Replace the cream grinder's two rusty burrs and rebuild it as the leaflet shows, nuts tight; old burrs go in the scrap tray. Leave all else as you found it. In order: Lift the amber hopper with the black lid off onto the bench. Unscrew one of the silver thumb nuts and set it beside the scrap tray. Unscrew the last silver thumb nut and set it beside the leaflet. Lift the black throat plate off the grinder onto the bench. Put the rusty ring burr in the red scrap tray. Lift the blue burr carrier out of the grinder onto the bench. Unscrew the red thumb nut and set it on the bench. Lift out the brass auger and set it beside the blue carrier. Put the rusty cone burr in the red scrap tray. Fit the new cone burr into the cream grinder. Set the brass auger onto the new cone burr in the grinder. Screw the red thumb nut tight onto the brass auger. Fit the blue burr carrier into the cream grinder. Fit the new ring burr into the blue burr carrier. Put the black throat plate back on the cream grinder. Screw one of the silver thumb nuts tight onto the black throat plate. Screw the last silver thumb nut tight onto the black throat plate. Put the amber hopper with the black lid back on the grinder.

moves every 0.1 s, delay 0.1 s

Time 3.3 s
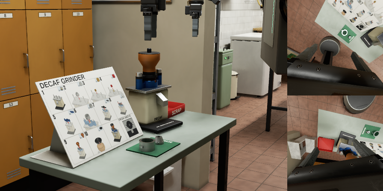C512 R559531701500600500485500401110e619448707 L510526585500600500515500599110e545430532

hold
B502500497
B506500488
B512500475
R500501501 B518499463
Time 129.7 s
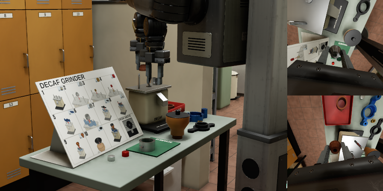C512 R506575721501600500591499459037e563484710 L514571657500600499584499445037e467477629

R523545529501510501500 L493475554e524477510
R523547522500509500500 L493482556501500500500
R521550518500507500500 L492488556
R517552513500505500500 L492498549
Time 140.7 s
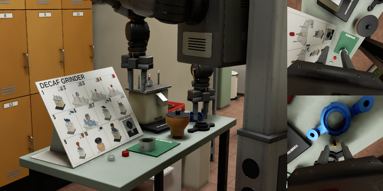C512 R566621694500600500589500545038e602515729 L498580635500600501591500458039e450481613

L491535455500496500500
L491537456500497500500
L491539458500497500500
L491541460500497500500
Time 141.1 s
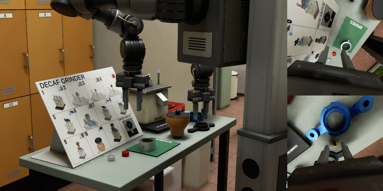C512 R566621694500600500589500545038e602515729 L493596615500600500593500463039e441498603

L492542460500497500500
L493543463500497500500
L493543466500497500500e492547454
L494536473e494540456
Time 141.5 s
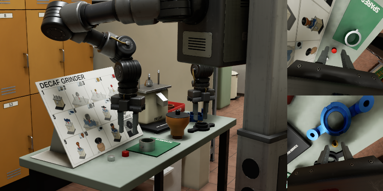C512 R566621694500600500589500545038e602515729 L490614601500600500594500467039e436517587

L495525480500499500500
L498513490
L500505497500499501500
hold
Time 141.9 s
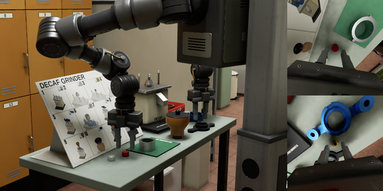C512 R566621694500600500589500545038e602515729 L489620595500600500595500468039e435524578

L500500501500500500500
hold
hold
hold
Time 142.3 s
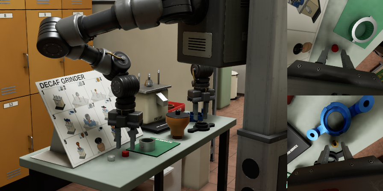C512 R566621694500600500589500545038e602515729 L489621595500600500595500468039e435524578

R500502500 L500502500
R500505500 L500505500
R500509500 L500509500
R500511500 L500512500
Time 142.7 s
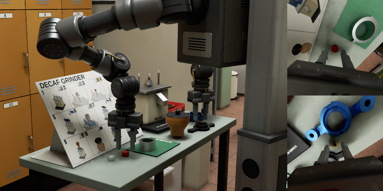C512 R566623694500600500589500545038e601517729 L489622595500600500595500468039e436526578

R499510500 L500511499
R500507500 L500508500
R500504500 L500504500
hold
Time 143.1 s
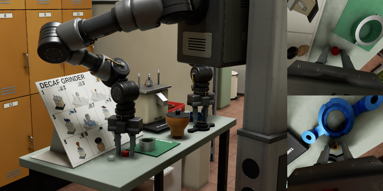C512 R566626694500600500589500545038e601519729 L489626595500600500595500468039e436528576

hold
R500499500500500500479 L500500500500500500478
hold
R500500500
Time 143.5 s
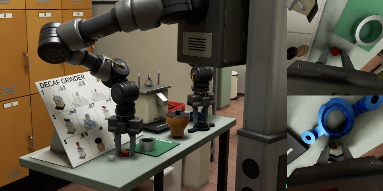C512 R566626694500600500589500545038e601519729 L489626595500600500595500468024e436528576

hold
hold
hold
L500500500500500500490
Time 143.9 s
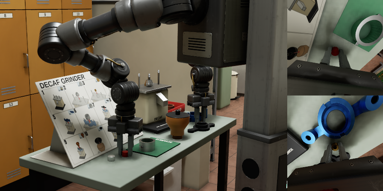C512 R566627694500600500589500545020e601519729 L489626595500600500595500468024e436528576

hold
R500500500500500500494
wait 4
R500490500
R500479500
R497464500500501500500
R494453499500503500500e495464504
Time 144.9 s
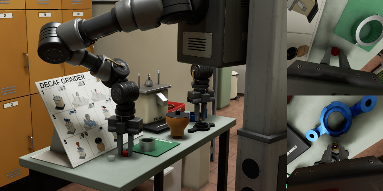C512 R566619695500600500589500545020e602514730 L489626595500600500595500468024e436528576

R488447498500505500500e491458503
R483446498500507499500e487456501
R477448498499509499500e484458496
R472450498499511499500e481461493
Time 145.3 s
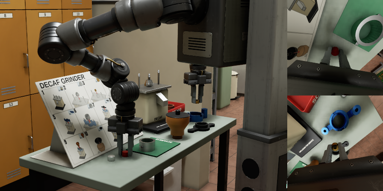C512 R560600694500600500593500538020e599501730 L489626595500600500595500468024e436528576

R467453498500514500500e480464491
R462456498500515500500e475466487
R458461497500517500500
R455463497500518500500
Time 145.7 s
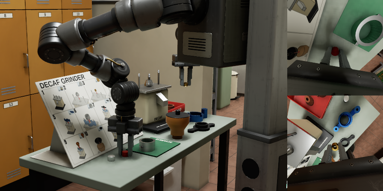C512 R544580693500600500599500516020e588483726 L489626595500600500595500468024e436528576

R452467496500519500500
R450471497500520500500
R449477496500520500500e464479473
R450482497500520500500e465479471
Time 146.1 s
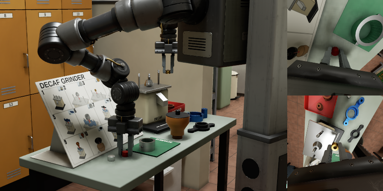C512 R525568692501600500599499488020e575475717 L489626595500600500595500468024e436528576

R458490497500517501500e471492477
R468498498500513501500
R480506499500508501500
R490511500500504500500
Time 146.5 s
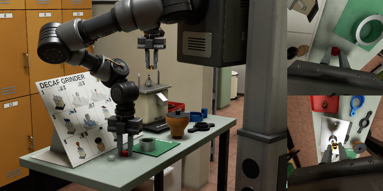C512 R511566691500600499595500470020e565474710 L489626595500600500595500468024e436528576

R497509500
hold
R500500500
hold
hold
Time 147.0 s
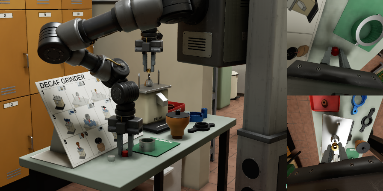C512 R510568691500600499595500469020e564476709 L489626595500600500595500468024e436528576

hold
hold
R501500500
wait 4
R500501500
R500503500
R500505500
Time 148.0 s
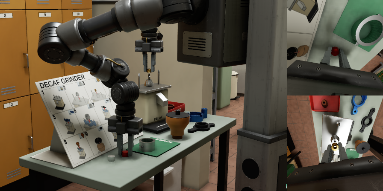C512 R510569691500600499595500469020e564476709 L489626595500600500595500468024e436528576

R500505500
R500505500
R500505500
R500505500
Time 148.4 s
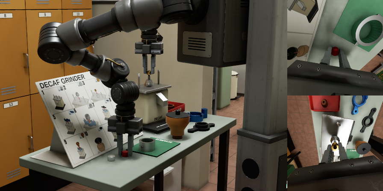C512 R510571691500600499595499469020e564478710 L489626595500600500595500468024e436528576

R500505500
R501505500
R501505500
R500505500
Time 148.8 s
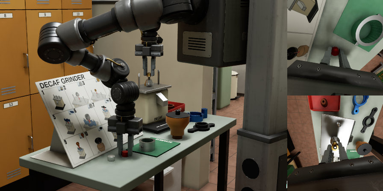C512 R510573691500600499595500469020e563480710 L489626595500600500595500468024e436528576

R500505500
R500506501
R500505501
R501505500
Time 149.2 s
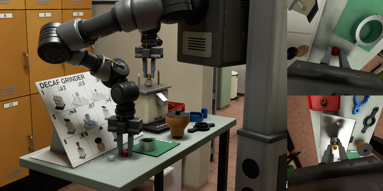C512 R510576691500600499595499469020e563481710 L489626595500600500595500468024e436528576

R501504500501501501500
hold
R500501501500500500500
hold
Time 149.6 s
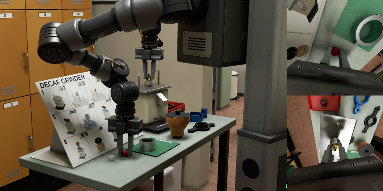C512 R510577691500600500595500468020e563482710 L489626595500600500595500468024e436528576

hold
R500500501500500500517 L500490500
L501479503
L503467514500499500500
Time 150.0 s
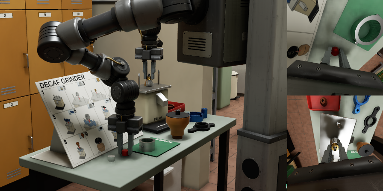C512 R510577691500600500595500468033e563482710 L489622596500600500595500468024e436526577

R501500500 L506460526500497500500
L508457535499497500500e507460549
R501499500 L509457539499497500500e511457549
R500492500 L509459542499496500500e513458543
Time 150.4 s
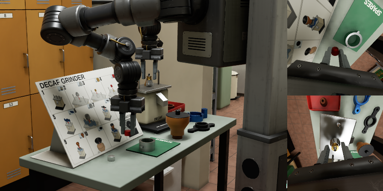C512 R510577692500600500595500468037e563482710 L492606608500600500596500472024e438511594

R500483499 L509461544500496500500e514458537
R501474500 L509463545500496500500e515461533
R505469501500501500540 L510463546500496500500
R517467506500505500540 L510464546500496500500
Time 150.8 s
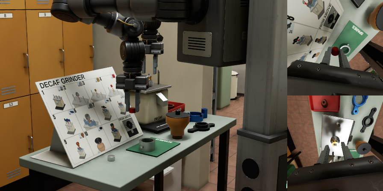C512 R511568692500600500595500468037e565476710 L495590626500600500597500478024e444495608

R530468512500509500540e530469512 L510464547500496500500
R541477517500512500540e539470516 L510466548500496500500
R548489519500513500500e543482521 L511467548500495500500e524466521
R549504519500514500500e543500524 L510468549501495500500e527463522
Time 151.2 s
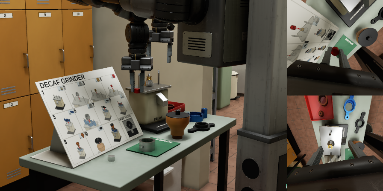C512 R525558697499600500589501454092e580466717 L500577645500600499599500484024e452482617

R547516519499513499500e540511524 L510469550501495500500e528468521
R543528518499512499500e534520522 L510471551500496500500e529477521
R538535516500511499500e529525519 L510473552500496500500e530484522
R533541513500510500500 L510476553501495500500e533487523
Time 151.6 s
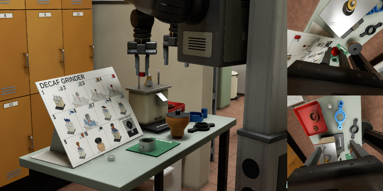C512 R541566704500600500581500441092e592470724 L503566663500600499599500489024e461473623

R529544512500509500500 L511480554501495500500
R525546510500507500500 L511488554501495500500
R523548509500506500500 L511497553501495500500
R520550508500506500500 L508511543501496501500
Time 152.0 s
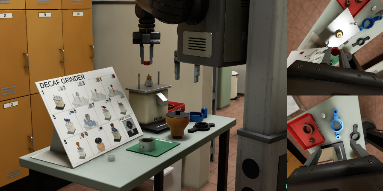C512 R554586709500600500573500431092e602487731 L509559687501600500600499497024e480471636

R518550508501505500500 L505521528
R516550506501504500500 L502524513500499500500
R514548505500504500500 L499520504
R510539503500503500500 L499511500
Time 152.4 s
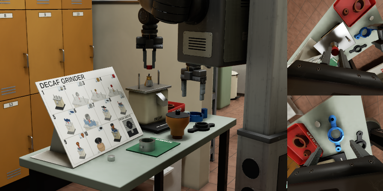C512 R561607711500600500568500427092e606502732 L510567695500600499600500499024e487478641

R507527502500502500500
R504514501
L500500499
R500500500
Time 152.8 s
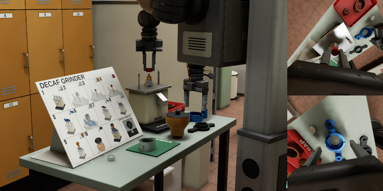C512 R562614712500600500567499425092e607507732 L510568695500600500600500499024e487479641

hold
hold
L500500499
L500500496
L500500494
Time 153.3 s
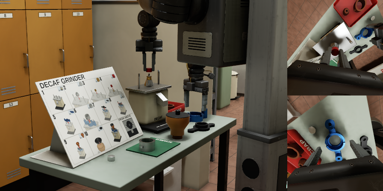C512 R562614712500600500567500425092e607507732 L510568695500600500600500499024e486479641

L500501494
L500501494
L500501494
L500500495
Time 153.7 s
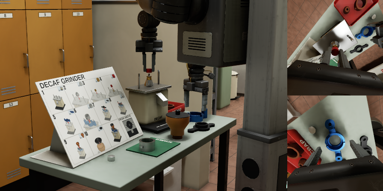C512 R562614712500600500567500425092e607507732 L510569692500600500600500499024e484479640

L500500497
L500501499
L500503500
L500504500
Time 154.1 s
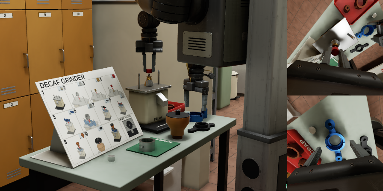C512 R562614712500600500567500425092e607507732 L510569691500600500600500499024e484479640

L500505500
L500505500
L500505499
L500504499501500501500
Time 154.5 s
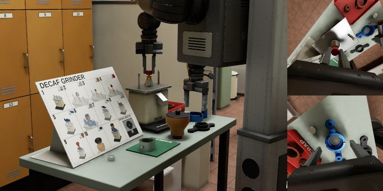C512 R562614712500600500567500425092e607507732 L510571691500600500600500499024e484480640

hold
L500500499500500500500
hold
hold
R500503500 L500500499500525500500e504491500
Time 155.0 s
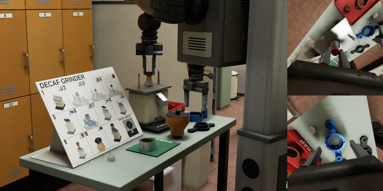C512 R562614712500600500567500425092e607507732 L510572691500600500600500499024e483481640

R500507500 L500500499500550500500
R500513500 L500500499500563500500
R500518500 L500500499500564500500e510482500
R500522499 L500500499500565501500e509485500
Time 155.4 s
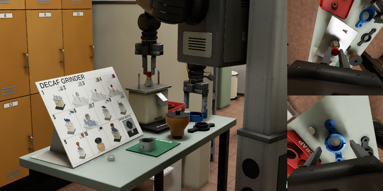C512 R562617712500600500566500425092e607509731 L510572691500600500586500448024e485477640

R499521499 L499500499500565501500
R500516499 L499500499500564500500e502497500
R499510500501500501477 L499500499500565500500e499502500
R500505500 L499500499500564500500e499502500
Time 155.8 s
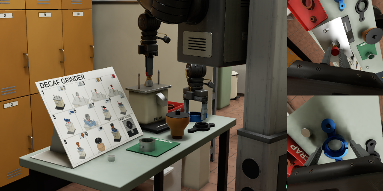C512 R562625712500600500567500425092e605516730 L510572691500600500502500400024e488472640

L499500499501565500500e499501500
L499500499501565500500e499500500
L499500499500564500500e499501500
L499500499500564500500e499502500
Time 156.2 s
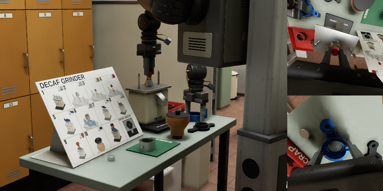C512 R562626712500600500567500425074e605516730 L510572691500600500423500437024e488473640

R499499500500500500494 L499500499501564500500e500500500
L500500499501564500500e501498500
L500500499500565500500e500499500
R500499499 L500500500500565500500e500502501
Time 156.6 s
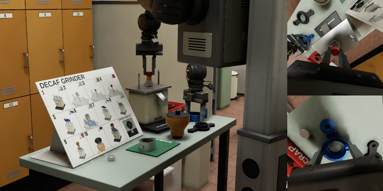C512 R562626712500600500567500425074e605516730 L510572691500600500402500520024e488472640

L500500500500565500500e500501500
L500500499500564500500e500500500
L500500499500565500500e500500500
L500500499500566500500e500500500
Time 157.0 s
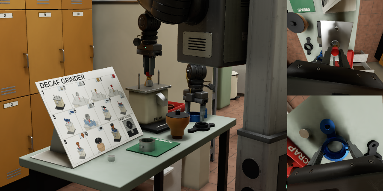C512 R562626712500600500567500425074e605516730 L510572691500600500455500589024e488472640

L500500499500561500510
L500500499500540500507
L500500499500516500500
L500500500500503500500
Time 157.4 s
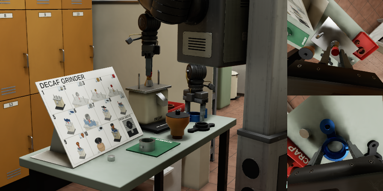C512 R562626712500600500567500425074e605516730 L510572691500600500520500598034e489471640

L499500500500496500500
L500500500500475500500
L500500500500452500500
L500500500500439500500
